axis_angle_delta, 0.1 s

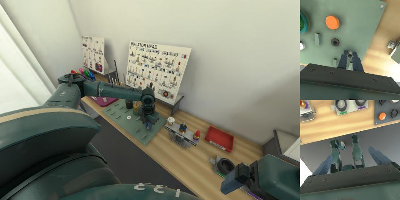R 243 -99 215, 0 0 -100, 0 -100 0, 110. L 386 287 24, 0 0 -100, 0 -100 0, 16. Base. Camera 98 53 490, 63 49 -60, 61 -79 0

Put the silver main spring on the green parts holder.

right position: 0.0 0.0 0.0
left position: 0.0 0.0 -0.7; rotation: -0.61 -0.71 0.35 0.1; gripper: 0.0
base: 0.0 0.0 0.0
